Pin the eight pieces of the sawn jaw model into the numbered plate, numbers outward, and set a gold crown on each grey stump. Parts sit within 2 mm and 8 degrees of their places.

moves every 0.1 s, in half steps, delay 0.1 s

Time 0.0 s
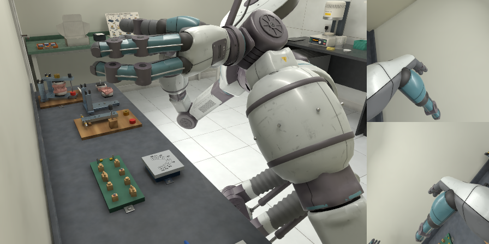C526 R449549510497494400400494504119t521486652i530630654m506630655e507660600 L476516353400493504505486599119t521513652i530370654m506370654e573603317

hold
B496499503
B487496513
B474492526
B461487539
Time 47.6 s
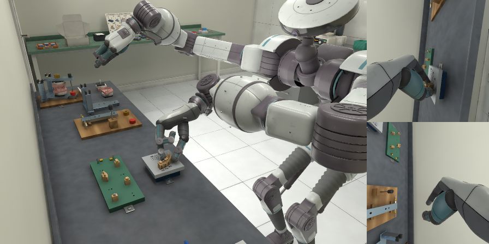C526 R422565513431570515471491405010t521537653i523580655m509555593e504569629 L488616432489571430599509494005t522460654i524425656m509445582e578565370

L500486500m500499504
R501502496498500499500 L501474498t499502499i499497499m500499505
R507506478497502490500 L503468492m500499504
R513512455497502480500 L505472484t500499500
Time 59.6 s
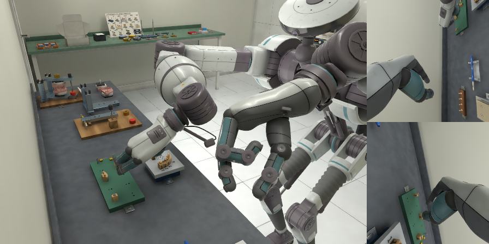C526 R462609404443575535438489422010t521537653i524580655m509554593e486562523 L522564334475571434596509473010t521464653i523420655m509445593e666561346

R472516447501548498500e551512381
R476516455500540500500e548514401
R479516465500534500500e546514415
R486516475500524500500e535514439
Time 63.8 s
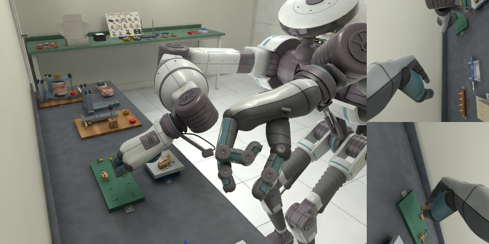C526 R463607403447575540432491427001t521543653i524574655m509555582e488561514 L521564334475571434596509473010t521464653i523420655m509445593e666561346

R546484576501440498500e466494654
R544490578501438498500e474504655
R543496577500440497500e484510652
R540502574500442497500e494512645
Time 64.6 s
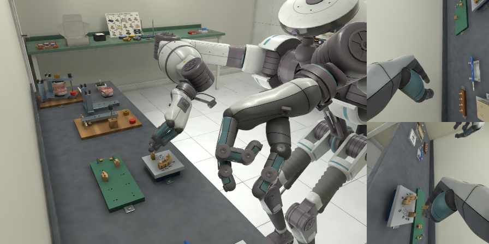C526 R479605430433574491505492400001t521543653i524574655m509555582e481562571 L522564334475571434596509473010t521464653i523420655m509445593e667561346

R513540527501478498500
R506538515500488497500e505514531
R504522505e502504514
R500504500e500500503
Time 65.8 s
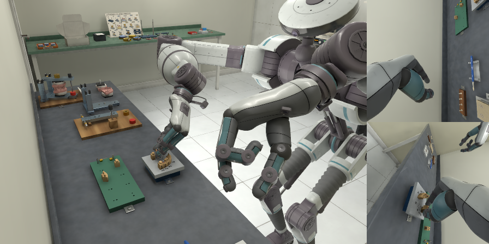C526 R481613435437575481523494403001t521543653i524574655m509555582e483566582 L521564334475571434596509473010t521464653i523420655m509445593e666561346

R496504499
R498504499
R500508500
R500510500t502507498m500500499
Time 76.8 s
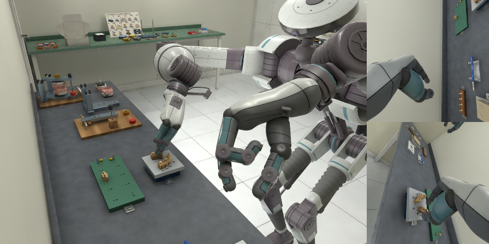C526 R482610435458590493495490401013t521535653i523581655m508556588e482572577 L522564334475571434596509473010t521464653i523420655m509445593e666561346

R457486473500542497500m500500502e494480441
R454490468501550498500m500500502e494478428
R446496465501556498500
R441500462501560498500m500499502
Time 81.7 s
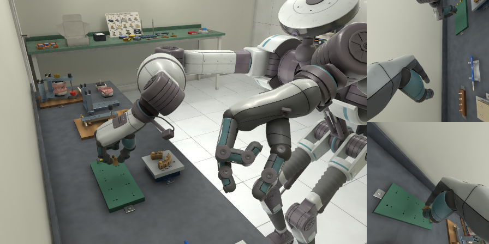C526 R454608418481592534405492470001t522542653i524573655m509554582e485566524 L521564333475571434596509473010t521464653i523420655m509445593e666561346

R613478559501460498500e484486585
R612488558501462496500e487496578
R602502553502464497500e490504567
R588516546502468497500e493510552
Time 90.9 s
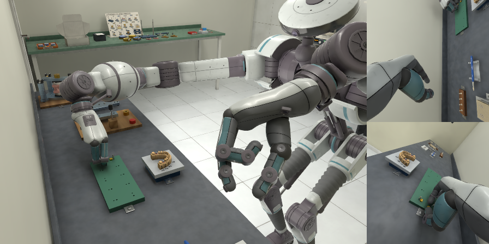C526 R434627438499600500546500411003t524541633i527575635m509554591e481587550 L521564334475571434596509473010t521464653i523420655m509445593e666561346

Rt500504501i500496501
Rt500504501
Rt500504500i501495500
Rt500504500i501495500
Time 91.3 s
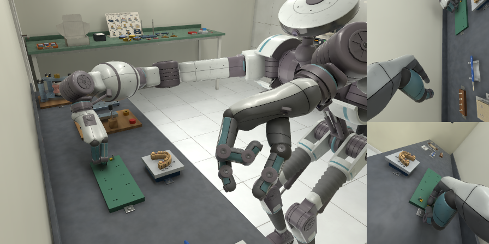C526 R434627437499600500546500411000t524545634i527572636m509554593e481587550 L522564334475571434596509473010t521464653i523420655m509445593e666561346

Rt500504500i501495500
Rt500500499i500499499
Rt500502498i500498498m500500497
Rm500499496
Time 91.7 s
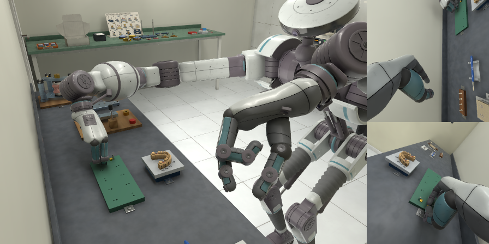C526 R434626437499600500546500411000t524546634i527569636m509554593e481587550 L522564334475571434596509473010t521464653i523420655m509445593e666561346

Rt501503499i501497499
Rm500500496
Ri500497499
Rm500500497
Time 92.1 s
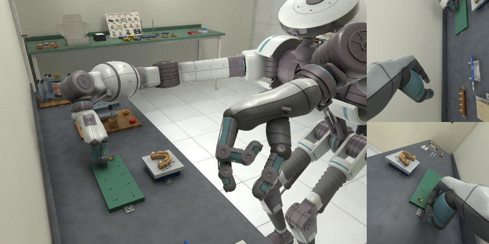C526 R434627437499600500546500411000t524546633i528569636m509554587e481587550 L522564334475571434596509473010t521464653i523420655m509445593e666561346

Rm500501497
hold
R500500500m500501498
Rm500500498
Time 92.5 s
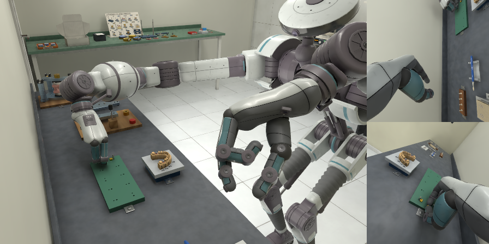C526 R434627437499600500546500411000t524546633i527569636m509555584e481587550 L522564334475571434596509473010t521464653i523420655m509445593e666561346

hold
R500498500t500502499m499500500
Rm500500502
R500494500
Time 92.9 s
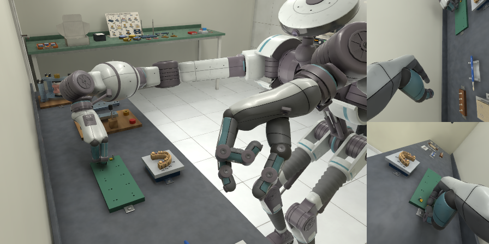C526 R434626437499600500546500411000t524546633i527569636m509555583e480587550 L521564334475571434596509473010t521464653i523420655m509445593e666561346

R500492500
R500484500
R500478500e498484499
R506470499500498500500e497478498
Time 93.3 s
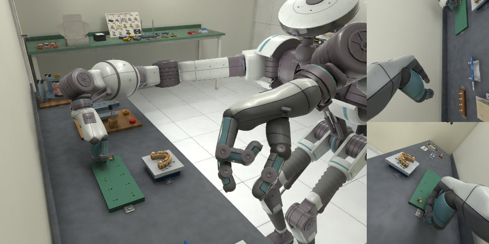C526 R434624438499600500546500411000t524546633i527569636m509555584e480587550 L521564334475571434596509473010t521464653i523420655m509445593e666561346

R516468495500496500500
R536470489500494500500
R555472483500492500500
R574474478500490500500
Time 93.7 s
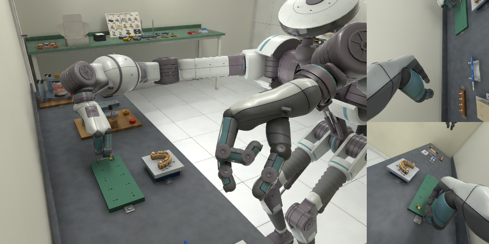C526 R438618436499600500549500413000t524546633i527569636m509555584e480583550 L521564334475571434596509473010t521464653i523420655m509445593e666561346

R587476473500486500500
R598480468501484498500e501496498
R605482466501484498500e500494493
R605486466501484498500e502498491
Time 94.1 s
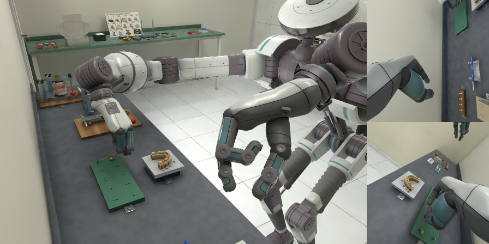C526 R456614431499600500557501418000t524546633i527569636m509555584e480583551 L521564334475571434596509473010t521464653i523420655m509445593e666561346

R603490469500484497500e501502486
R594496470500486497500t500503499e501502486
R582502474498488499500i501497498m500500499
R564506478500490500500
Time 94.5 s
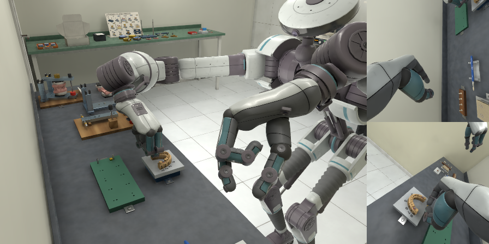C526 R477612425499600500565501424000t524546633i527569636m509555584e480582549 L522564334475571434596509473010t521464653i523420655m509445593e666561346

R545510486501492498500t500502499
R526510492i500498499
R510508497498498499500m500500501
hold
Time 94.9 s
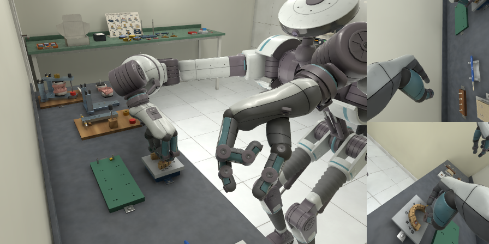C526 R485614422499600500569501427000t524546633i527569635m509555584e480584546 L521564334475571434596509473010t521464653i523420655m509445593e666561346

hold
hold
R493494500
R483488500m500500501
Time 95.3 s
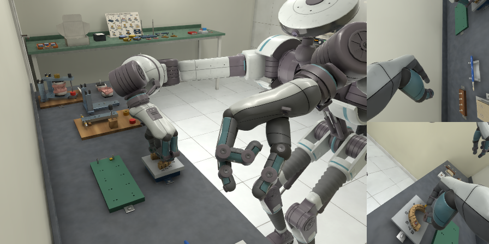C526 R485614422499600500569500427000t524546633i527568635m509555584e480584546 L521564334475571434596509473010t521464653i523420655m509445593e666561346

R469490502
R455498504
R442506504
R433510503e501492486
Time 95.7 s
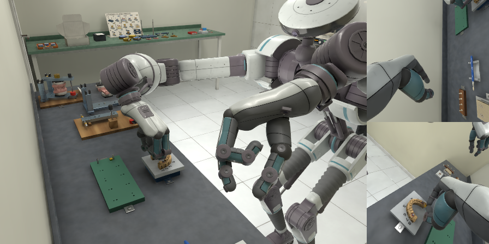C526 R478612422499600500569500427000t524546633i527568635m509555585e481584545 L522564334475571434596509473010t521464653i523420655m509445593e666561346

R428516504
R426520505
R426526505
R430526503i500498499
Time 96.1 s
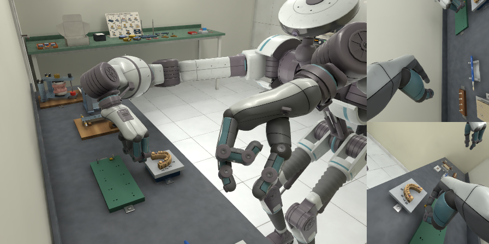C526 R463616423500600500569500427000t524546633i527568635m509555585e481584542 L522564334475571434596509473010t521464653i523420655m509445593e666561346

R438528504m500500499
R446528502t500502499
R460526503i501497499m500500498e502498484
R474524501502500501500i500498499
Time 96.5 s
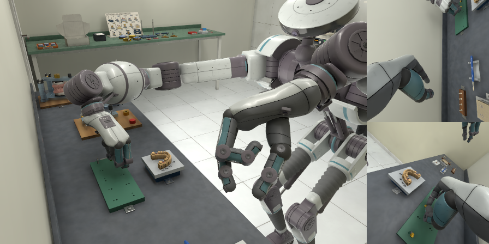C526 R451621424500600499569500427000t524546633i527568635m509555584e482585537 L521564334475571434596509473010t521464653i523420655m509445593e666561346

R487520500
R496518499
R500512500m500500501
R502508501
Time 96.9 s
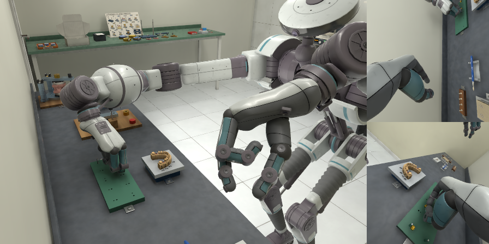C526 R449625424500600500569500427000t524546633i527568635m509555583e482586535 L521564334475571434596509473010t521464653i523420655m509445593e666561346

R502506501m500500502
R500506500t500501500i500499500m500500501
Rm500500499
Rt500497501i500504501m500500502
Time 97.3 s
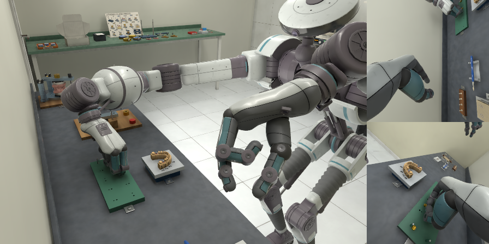C526 R449627424500600500569500427000t524547633i528567635m509555585e482587536 L522564334475571434596509473010t521464653i523420655m509445593e666561346

Rt500493500i499507500m500499504
Rt500492500i499509500m499500507
Rt500495500
Rm500500504
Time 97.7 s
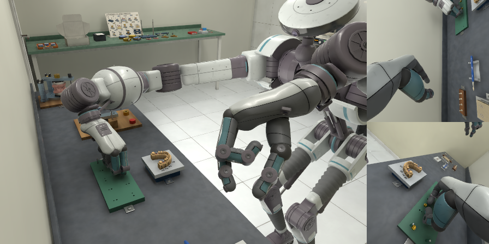C526 R449627424500600500569500427004t524540633i527575635m509554590e482587535 L521564334475571434596509473010t521464653i523420655m509445593e666561346

Rm500500502
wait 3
R500498500
R500496500
R500486500
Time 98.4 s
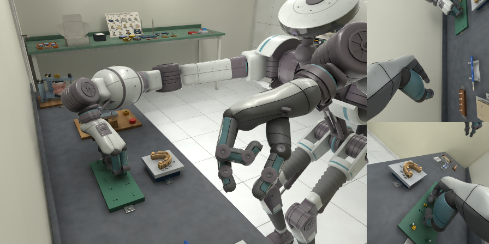C526 R449626424499600500569500427006t524539633i527577635m508554593e482587535 L521564334475571434596509473010t521464653i523420655m509445593e666561346

R500474500
R496462495
R493458492
R495472494
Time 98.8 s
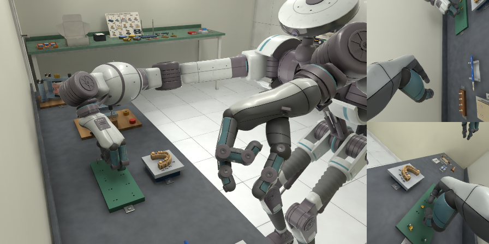C526 R448621423499600500569500427006t524539633i527577635m508554593e482584535 L521564334475571434596509473010t521464653i523420655m509445593e666561346

hold
hold
R500500500
hold
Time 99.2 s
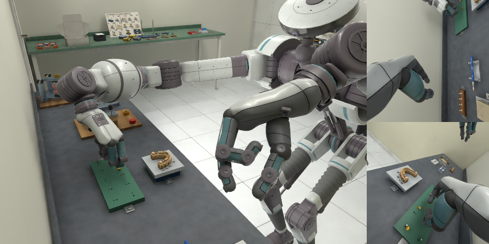C526 R448618423500600500569500427006t524539633i527577635m508554593e482583533 L521564334475571434596509473010t521464653i523420655m509445593e666561346

R500496500500504500500
R502490501500512500500
R502486504500522500500e494492535
R502486507500534500500e492494554
R501488508500544500500e492496564
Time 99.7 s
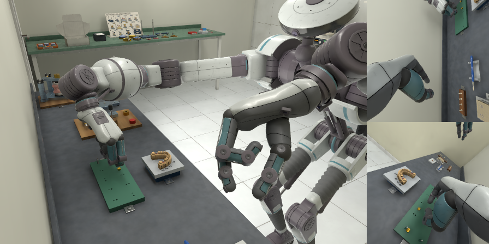C526 R448617423499600501563501422006t524539633i527577635m508554593e482582536 L521564333475571434596509473010t521464653i523420655m509445593e666561346

R503494510497550500500e490500567
R504498508497550500500e493496567
R504504508498548499500
R502510507498540499500
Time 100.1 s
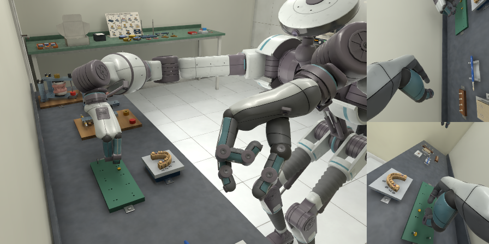C526 R448615425499600501535501406006t524539633i527577635m508554593e480581549 L521564334475571434596509473010t521464653i523420655m509445593e666561346

R502518507497530500500
R502518504499518502500
hold
hold
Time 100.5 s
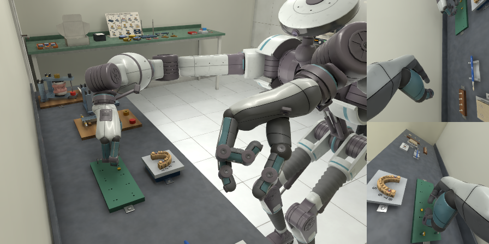C526 R449618426499600500513500401006t524539633i527577635m508554593e480581556 L521564334475571434596509473010t521464653i523420655m509445593e666561346

hold
R504516501500496500500
R506530502500494500500t500502500i500499500
R508538503501492498500t500503499i500498499m500500499
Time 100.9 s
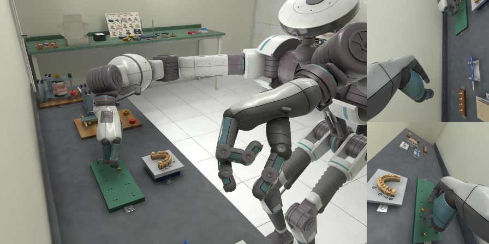C526 R450621426499600500514500401005t524540633i527577635m508554593e480583557 L522564334475571434596509473010t521464653i523420655m509445593e666561346

R504530501500494500500t500501500i500499500m500500501
R504524501500496500500m500500501
R503518500m500500501
R500508500
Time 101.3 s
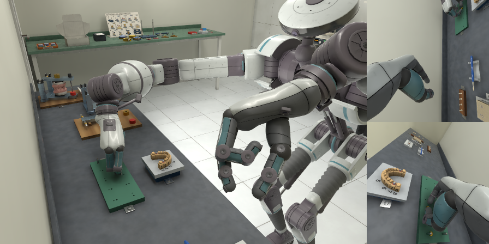C526 R451626426499600500517500401004t524541633i527576635m508554593e480586557 L521564334475571434596509473010t521464653i523420655m509445593e666561346

hold
hold
R500500500t500503500i500497500
Rt500505500i500495500
hold
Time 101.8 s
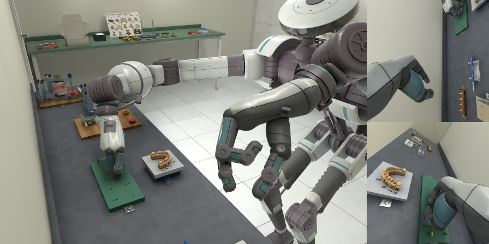C526 R451627426499600500517500401002t524542633i527575635m508554593e480586557 L521564334475571434596509473010t521464653i523420655m509445593e666561346

Rt500504500i501495500
Rt500503500i501495500
Rt500503500i501495500
Rt500500499i500499499m500500499
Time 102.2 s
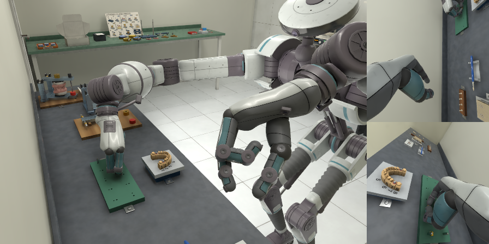C526 R451626426499600500517500401000t524546634i527570636m508554593e480586557 L521564334475571434596509473010t521464653i523420655m509445593e666561346

Rt501502498i500498498m500500496
hold
Rt501504498i501496498m500500496
Rm500500496
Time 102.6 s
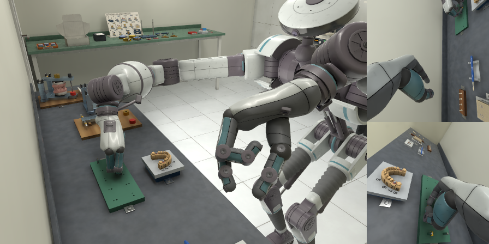C526 R451627426499600500517500401000t524546633i527569635m508554589e480586557 L521564334475571434596509473010t521464653i523420655m509445593e666561346

Rt500504499m500500496
Rm500500496
hold
R500500500m500501497
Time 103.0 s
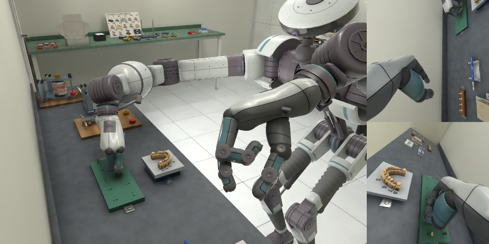C526 R451627426499600500517500401000t524546633i528569636m509554584e480586557 L522564334475571434596509473010t521464653i523420655m509445593e666561346

hold
R500498500
hold
R500496500
hold
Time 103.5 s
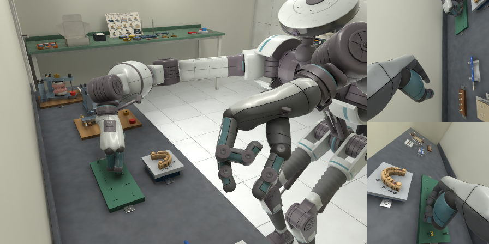C526 R451626426499600500517500401000t524546633i528569636m509555582e480586557 L521564334475571434596509473010t521464653i523420655m509445593e666561346

R500494500e499490502
R500490500
R500480500
R503472500
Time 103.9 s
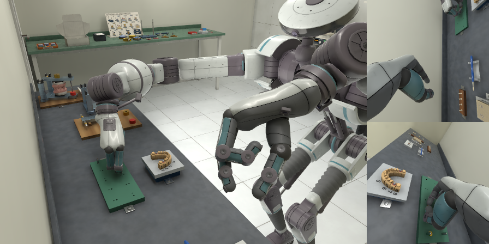C526 R451625426499600500517501401000t524546633i528569636m509555582e480585557 L521564334475571434596509473010t521464653i523420655m509445593e666561346

R514464498500498500500
R530462497500494500500
R555462493500490500500
R574466490500488500500e499480504
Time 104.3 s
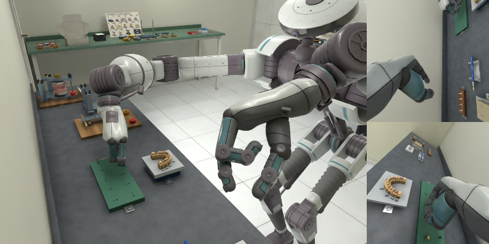C526 R456617426499600500521500402000t524546633i528569636m509555582e480582557 L521564334475571434596509473010t521464653i523420655m509445593e666561346

R590472489501486498500
R596478491501484498500
R594486490501484498500
R584494490500486500500
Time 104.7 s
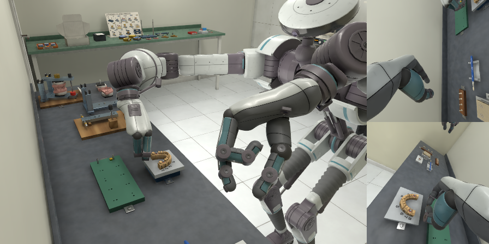C526 R473612424499600500529501404000t524546633i528569636m509555582e480580557 L522564334475571434596509473010t521464653i523420655m509445593e666561346

R566504492500488497500e501502496
R546512495500492497500
R522510497
hold
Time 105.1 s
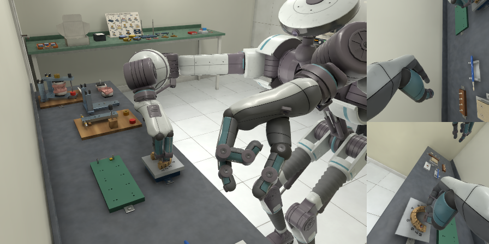C526 R485613423499600500536501407000t524546633i528569636m509555582e480580556 L522564334475571434596509473010t521464653i523420655m509445593e666561346

R500502500
hold
hold
R500504500
R500508500
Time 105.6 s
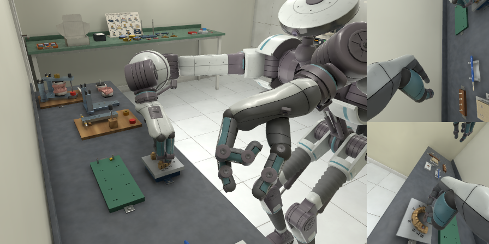C526 R485614423499600500536500407000t524546633i528569636m509555582e480581556 L521564334475571434596509473010t521464653i523420655m509445593e666561346

R500510500
R500508500
R500508500
R500508500t501503499i500497499
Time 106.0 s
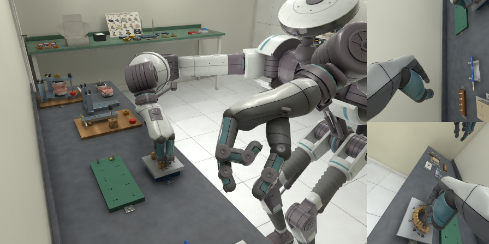C526 R485615423499600500536500407000t524546633i528569636m509555582e480582557 L521564334475571434596509473010t521464653i523420655m509445593e666561346

R500508500t500501500i500499500
R498510499t500499500i500500499
Ri500501500
Rt500498501
